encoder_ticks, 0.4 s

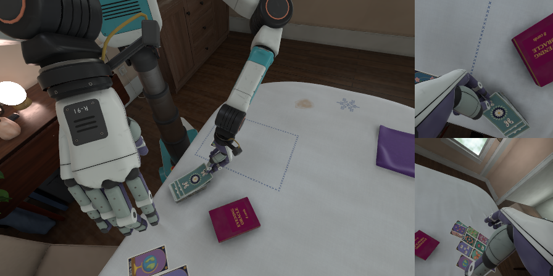R joints 92 18 -88 81 -123 77 -113, 633 14 414, 0 0 -100, 100 0 0, 93, tips 15 -10 122, 21 103 119, 4 105 123, -13 105 119, -28 101 98. L joints 50 44 -89 87 72 -46 145, 457 123 49, 17 -81 -56, 11 -55 83, 0, tips 15 -42 121, 24 -54 121, 6 -53 122, -9 -30 73, -17 -32 64. Torso joints 543. Camera 773 94 659, -60 8 -80, 27 96 -10
3098,2249,1048,2974,654,2922,761,93,15,-10,122,21,103,119,4,105,123,-13,105,119,-28,101,98,2615,2547,1036,3035,2865,1524,3696,0,15,-42,121,24,-54,121,6,-53,122,-9,-30,73,-17,-32,64,543

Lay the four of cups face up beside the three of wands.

3098,2249,1048,2974,654,2922,761,93,15,-10,122,21,103,119,4,105,123,-13,105,119,-28,101,98,2675,2553,1040,3131,2819,1408,3808,0,16,-53,117,23,-50,119,6,-47,120,-8,-29,67,-16,-30,59,543
